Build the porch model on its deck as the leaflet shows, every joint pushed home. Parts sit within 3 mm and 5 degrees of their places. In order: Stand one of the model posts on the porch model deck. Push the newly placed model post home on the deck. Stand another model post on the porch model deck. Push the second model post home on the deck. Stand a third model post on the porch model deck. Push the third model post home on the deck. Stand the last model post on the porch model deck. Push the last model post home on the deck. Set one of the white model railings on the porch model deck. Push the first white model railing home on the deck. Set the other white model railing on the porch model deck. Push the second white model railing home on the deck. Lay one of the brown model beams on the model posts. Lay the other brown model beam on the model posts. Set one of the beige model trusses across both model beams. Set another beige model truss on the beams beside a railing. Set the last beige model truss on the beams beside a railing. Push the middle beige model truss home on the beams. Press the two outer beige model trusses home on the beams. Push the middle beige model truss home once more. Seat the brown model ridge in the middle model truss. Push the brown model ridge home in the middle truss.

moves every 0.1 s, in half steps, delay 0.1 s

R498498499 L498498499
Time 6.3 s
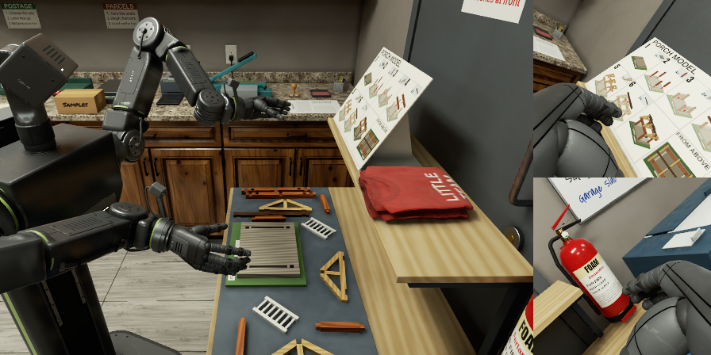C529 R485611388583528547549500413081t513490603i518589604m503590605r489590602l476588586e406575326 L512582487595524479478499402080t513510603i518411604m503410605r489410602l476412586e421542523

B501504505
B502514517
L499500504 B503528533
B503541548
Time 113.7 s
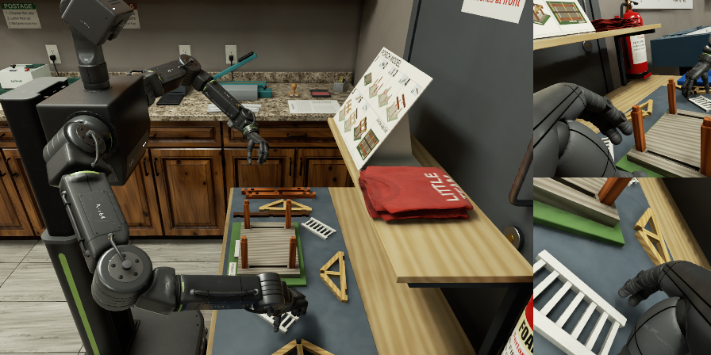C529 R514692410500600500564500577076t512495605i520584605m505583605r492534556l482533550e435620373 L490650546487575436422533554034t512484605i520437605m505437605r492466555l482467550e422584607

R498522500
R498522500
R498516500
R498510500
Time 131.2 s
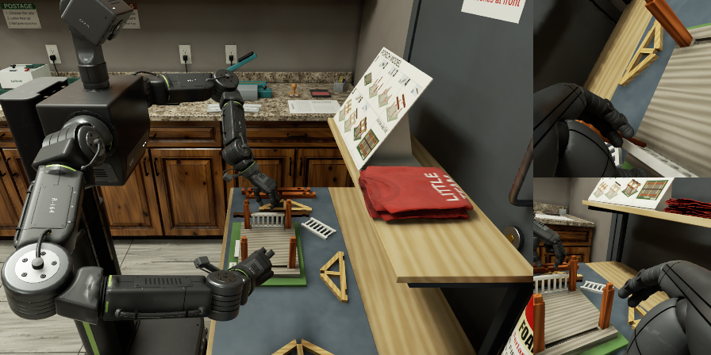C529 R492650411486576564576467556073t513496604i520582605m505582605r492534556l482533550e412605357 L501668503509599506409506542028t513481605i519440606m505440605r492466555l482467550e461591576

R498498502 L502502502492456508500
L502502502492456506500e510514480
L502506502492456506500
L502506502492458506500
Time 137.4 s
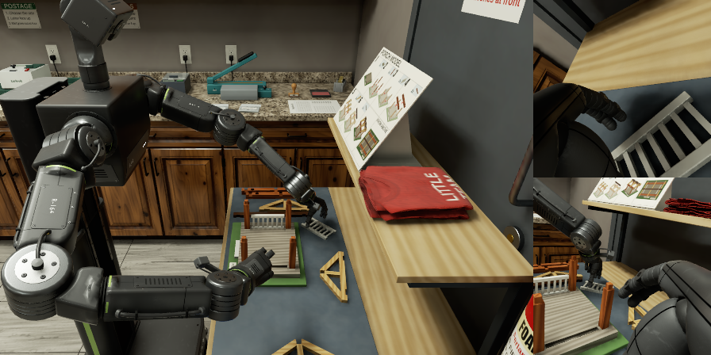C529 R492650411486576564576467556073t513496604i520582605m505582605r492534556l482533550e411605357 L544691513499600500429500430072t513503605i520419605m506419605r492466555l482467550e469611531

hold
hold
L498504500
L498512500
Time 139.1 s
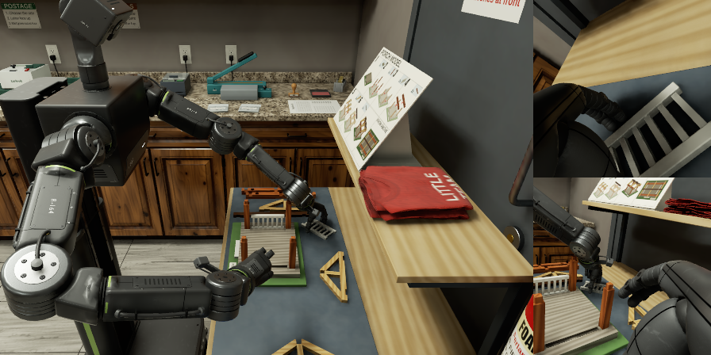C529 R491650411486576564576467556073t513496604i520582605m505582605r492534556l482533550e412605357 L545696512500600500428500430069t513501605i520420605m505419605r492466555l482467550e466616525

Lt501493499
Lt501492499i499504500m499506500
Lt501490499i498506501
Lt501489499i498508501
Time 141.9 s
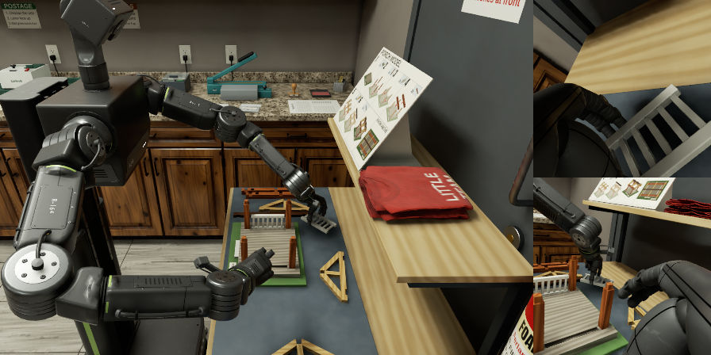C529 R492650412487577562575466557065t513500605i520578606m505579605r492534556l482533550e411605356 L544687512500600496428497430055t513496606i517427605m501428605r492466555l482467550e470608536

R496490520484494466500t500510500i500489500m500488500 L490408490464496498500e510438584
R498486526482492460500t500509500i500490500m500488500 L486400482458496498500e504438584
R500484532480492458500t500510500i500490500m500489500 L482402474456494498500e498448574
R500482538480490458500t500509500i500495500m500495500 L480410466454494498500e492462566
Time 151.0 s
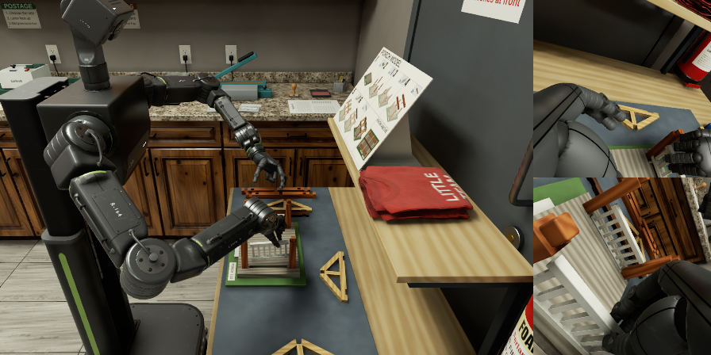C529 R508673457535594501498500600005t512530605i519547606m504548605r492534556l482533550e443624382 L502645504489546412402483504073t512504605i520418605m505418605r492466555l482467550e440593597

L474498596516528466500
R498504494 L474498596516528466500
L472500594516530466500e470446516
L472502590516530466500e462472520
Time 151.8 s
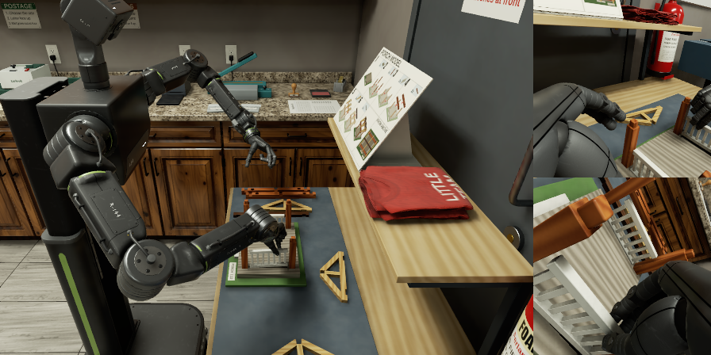C529 R508675456535594501498500600005t512530605i519547606m504548605r492534556l482533550e442624381 L493646535484566427409520537073t512504605i520418605m505418605r492466555l482467550e428579605

L480510560516528468500e464522516
L484512550514524472500e478520510
L488512538510518478500e484516508
L492510522506512486500e494512504
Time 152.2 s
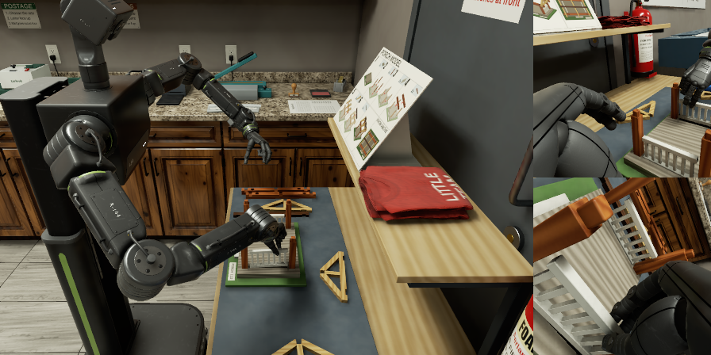C529 R508675456535594501498500600005t512530605i519547606m504548605r492534556l482533550e442624382 L491648544486574434419530551073t512504605i520418605m505418605r492466555l482467550e423582607

hold
L496502502
hold
hold
hold
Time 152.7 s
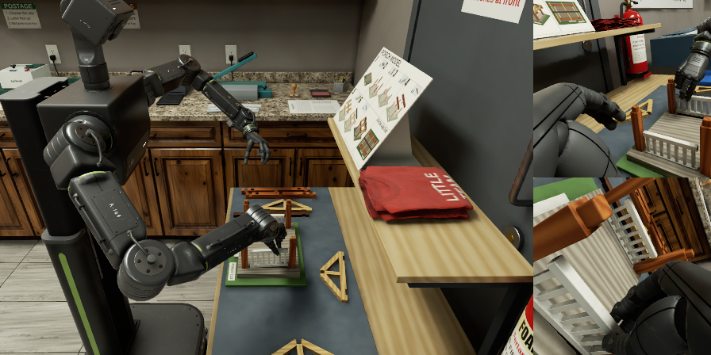C529 R508675456535594501498500600005t512530605i519547606m504548605r492534556l482533550e442624381 L490650546487576436422532554073t512504605i520418605m505418605r492466555l482467550e421584607

hold
hold
L498498496
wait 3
R498500496502504502500
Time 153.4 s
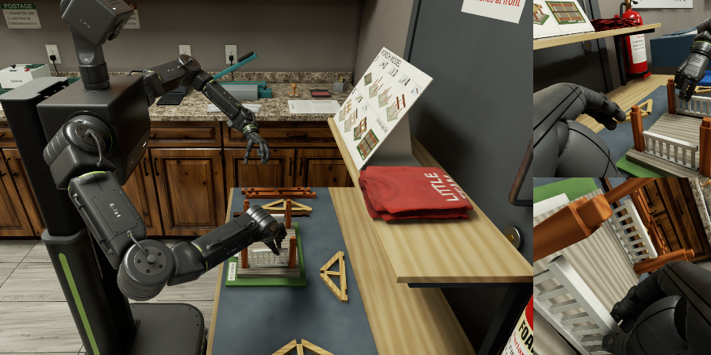C529 R508675456535594501498500600005t512530605i519547606m504548605r492534556l482533550e442624381 L490650546487576436422532554073t512504605i520418605m505418605r492466555l482467550e422584607

R498500494506506504500
R498502494508508504500
R498502496508506504500
R498502498506504502500
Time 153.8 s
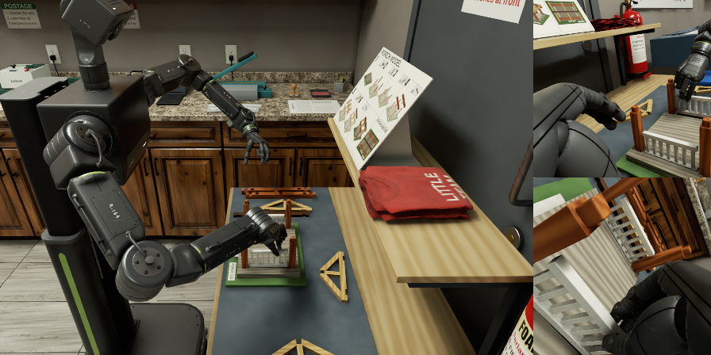C529 R508676455533594503502496600005t512530605i519547606m504548605r492534556l482533550e441625381 L490650546487576436422532554073t512504605i520418605m505418605r492466555l482467550e422584607

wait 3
R498500498
hold
R498502500
R498504500
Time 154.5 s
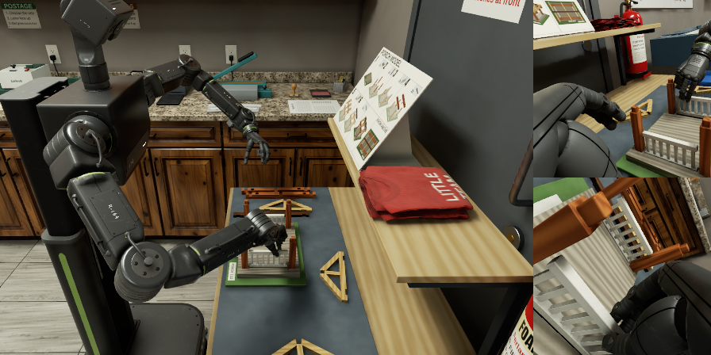C529 R508676455532595504502495600005t512530605i519547606m504548605r492534556l482533550e441625381 L490650546487576436422532554073t512504605i520418605m505418605r492466555l482467550e422584607

R498506500502500498500
R498506500
hold
R498502498
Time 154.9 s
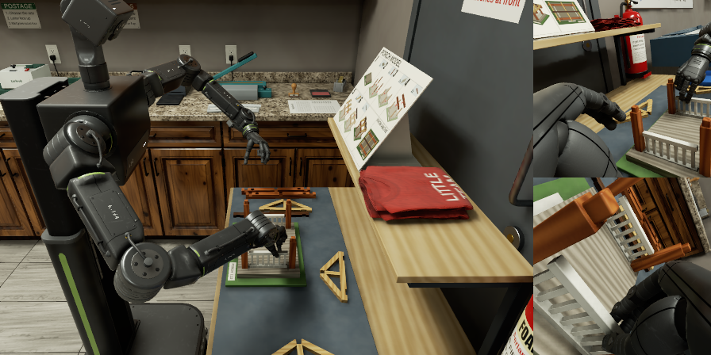C529 R508677455533594505502494600005t512530605i519547606m504548605r492534556l482533550e441626381 L490650546487576436422532554073t512504605i520418605m505418605r492466555l482467550e422584607

hold
hold
Rt499502500i499493498m499500500
Rt500501500i500498499m500499500
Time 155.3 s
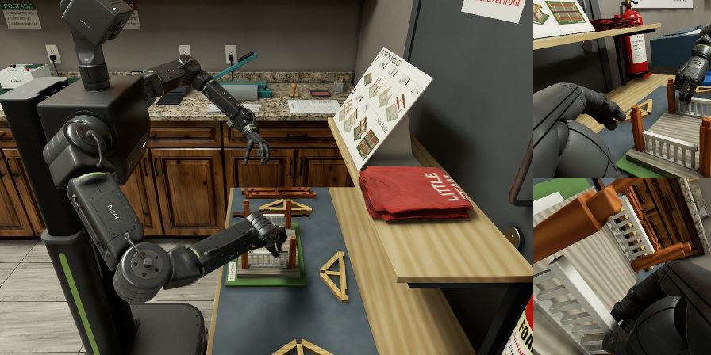C529 R508677455533594505502494600005t512530605i519547606m504548605r492534556l482533550e441626381 L490650546487576436422532554073t512504605i520418605m505418605r492466555l482467550e422584607

Rt500500499i500501500m500501500
R498496500t500500499i500502500
R494484498t500499499i500503500m500502500
R488470498500502500500t500498500i499503500m500503500e502482488
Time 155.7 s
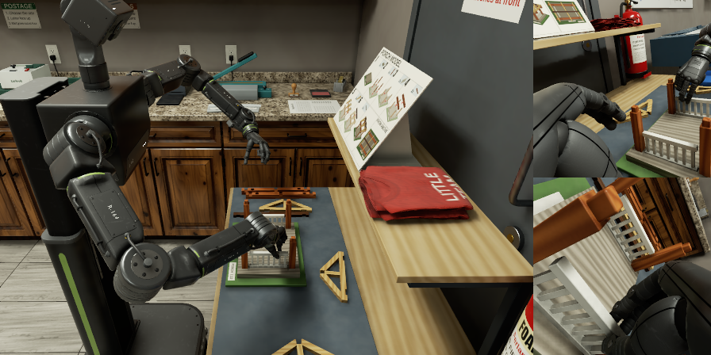C529 R508677455533594505502494600009t511527605i519548606m504549605r492534556l482533550e441625381 L490650546487576436422532554073t512504605i520418605m505418605r492466555l482467550e422584607

R486462496502510502500t501495500i499507500m500506500
R486464498504520504500t501491500i500511500m501511500
R488474500506530506500t501493500i501509499m501508500
R492482500506538508500i502505499m501504500
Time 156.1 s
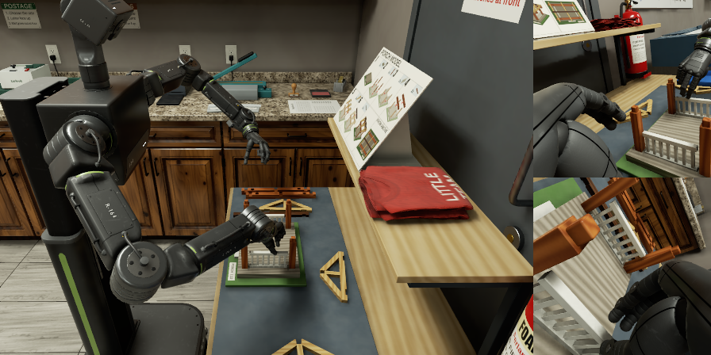C529 R506672455532595503510493599024t512521605i518557606m504558605r492534556l482533550e440623378 L490650546487576436422532554073t512504605i520418605m505418605r492466555l482467550e422583607

R494488500506542508500
R496492500506544508500m501500500
R496494500506546508500
R496494500508546510500
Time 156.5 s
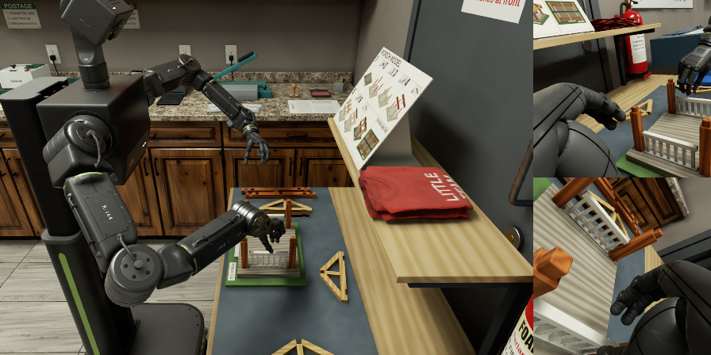C529 R505670455527596499534491594029t512519605i520560605m505560605r492534556l482533550e437625378 L490650546487576436422532554073t512504605i520418605m505418605r492466555l482467550e422583607

R496494498508546510500
R496494498508546508500
R494494498506546508500
R496494500506548508500
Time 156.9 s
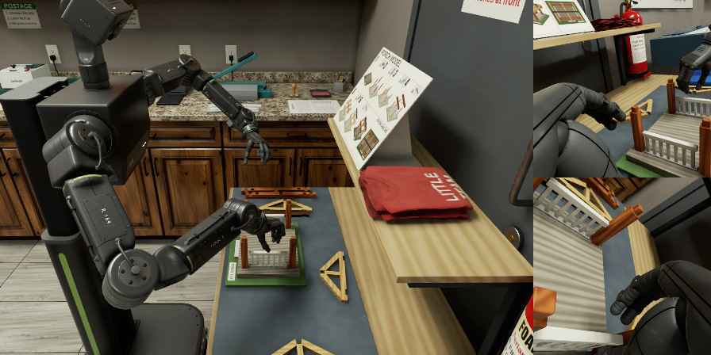C529 R505669455521598497559490580029t512518605i520560605m505560605r492534556l482533550e435629379 L490650546487576436422532554073t512504605i520418605m505418605r492466555l482467550e422583607

R494494500506548508500
R494496498506546510500
R494496498506546508500
R496498498506546508500
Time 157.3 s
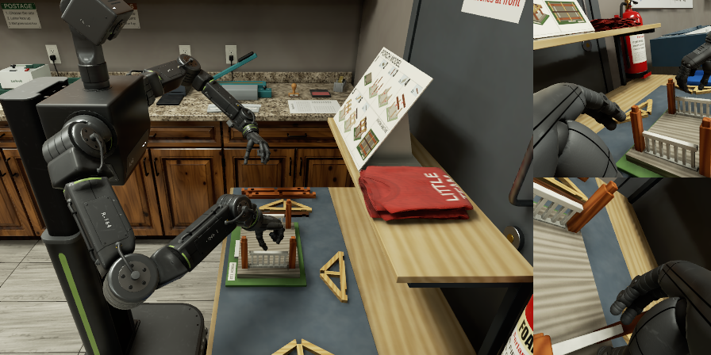C529 R504668455515599495579491561029t512518605i520560605m505560605r492534556l482533550e433634383 L490650546487576436422532554073t512504605i520418605m505418605r492466555l482467550e422583607

R496500500506546508500
R494500498506546510500
R496502498506546508500
R496504498506546508500
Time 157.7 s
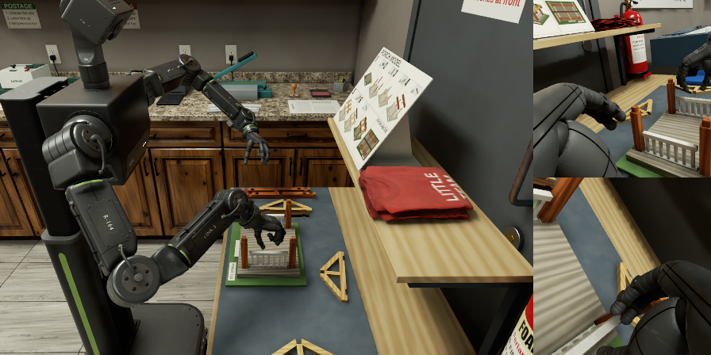C529 R503668454509600496592493540029t512518605i520560605m505560605r492534556l482533550e433637387 L490650546487576436422532554073t512504605i520418605m505418605r492466555l482467550e422583607

R496506500506546508500e510514528
R496508500506544508500e536478500
R496510500506536508500e548456484
R498512496504526506500e544452478
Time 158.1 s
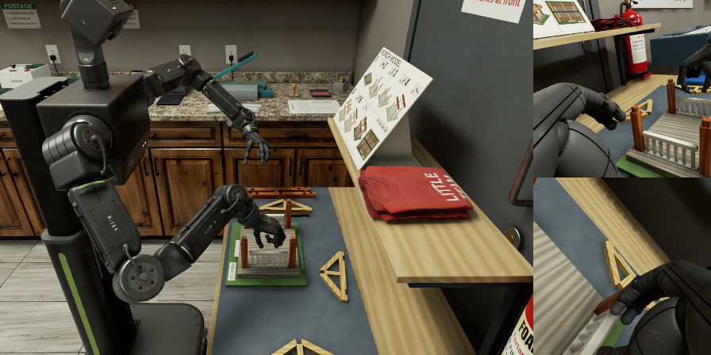C529 R502670455502600498599498510029t512518605i520560605m505560605r492534556l482533550e437637390 L490650546487576436422532554073t512504605i520418605m505418605r492466555l482467550e422584607

R498510494e526468486
hold
R498500496500502500500
hold
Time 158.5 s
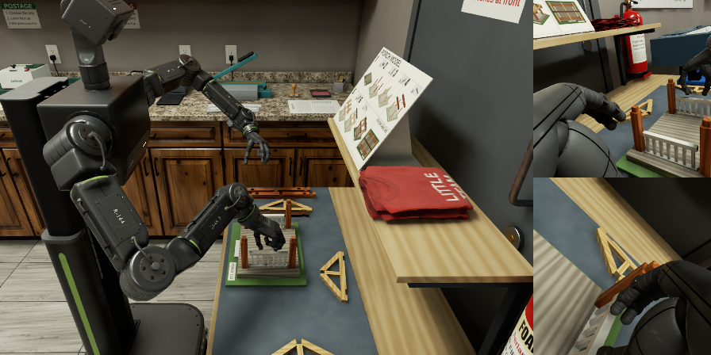C529 R502671454500600500600500502029t512518605i520560605m505560605r492534556l482533550e440633388 L490650546487576436422532554073t512504605i520418605m505418605r492466555l482467550e422584607

hold
hold
R498508500
R498518502
R498522502
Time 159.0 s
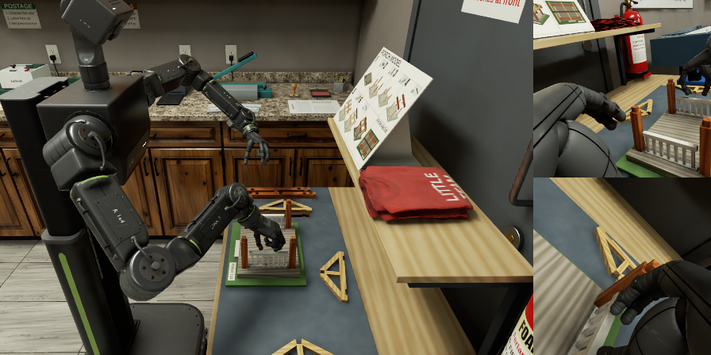C529 R502673455500600500600500501029t512518605i520560605m505560605r492534556l482533550e440633388 L490650546487576436422532554073t512504605i520418605m505418605r492466555l482467550e422584607

R498520502
R498516500
R498518500t500501500
R498520498
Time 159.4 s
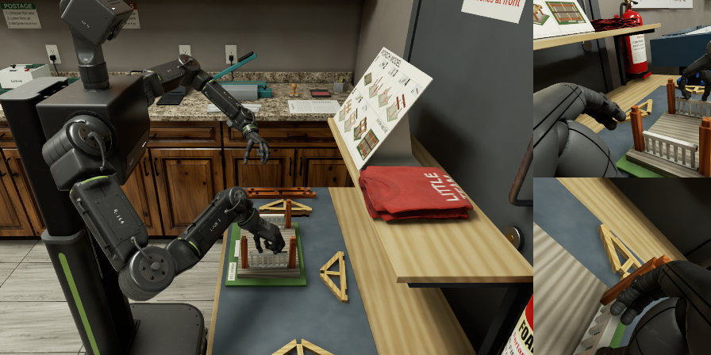C529 R502675455501600500600499501029t513518605i520560605m505559605r492534556l482533550e439634389 L490650546487576436422532554073t512504605i520418605m505418605r492466555l482467550e422584607

R498522498t500502499
R498526498t500501500
R498528498
R498524496t500505500i500498500m500498500r500500499
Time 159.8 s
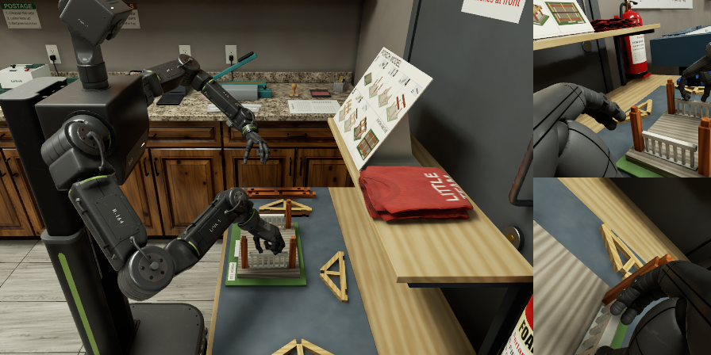C529 R502675455500600500600500501029t513518604i520560605m505559605r492534556l482533550e440635390 L489650546487576436422532554073t512504605i520418605m505418605r492466555l482467550e422583607

R498520496t501512498i499495499m500494498r500500498l500500498
R500512496t502519495i499491498m500491497r500500497l501500498
R500506496t502520495i499490498m500492497
Rt501516496i500494499m500497499r500500497l501501498
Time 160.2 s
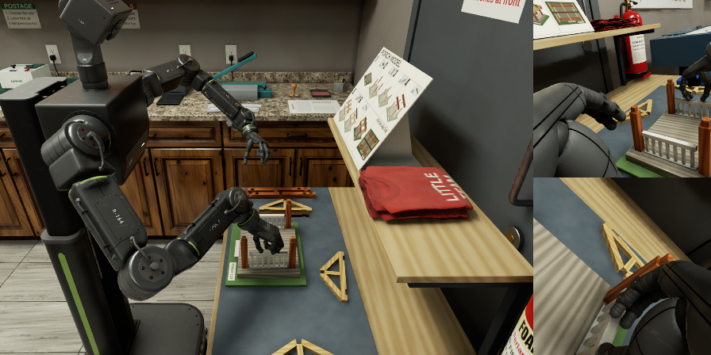C529 R502676455500600500600500501008t514532601i519552603m505552602r492534553l482533548e439635389 L490650546487576436422532554073t512504605i520418605m505418605r492466555l482467550e422584607

Rt499487504i501508503m500508503r500500502l500500502
R494500498i501513503r500500502l500500502
Ri502515504l500500501
Rt499489502i501512502m500505501r500500501l500500501
